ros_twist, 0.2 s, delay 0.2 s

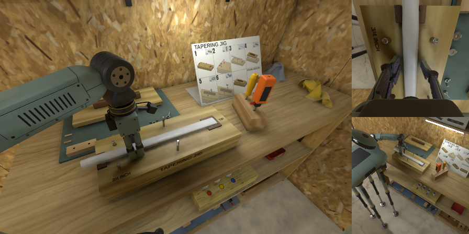R 561 -42 94, 0 0 -100, 100 1 0, 50. Base. Camera 233 -35 477, 68 -32 -66, -42 -91 0

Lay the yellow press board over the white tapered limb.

twist: {linear: {x: 0.096, y: -0.001, z: 0.093}, angular: {x: 0.00, y: 0.00, z: 0.00}}
gripper: {position: 0.045}
cmd_vel: {linear: {x: 0.000, y: 0.000}, angular: {z: 0.00}}
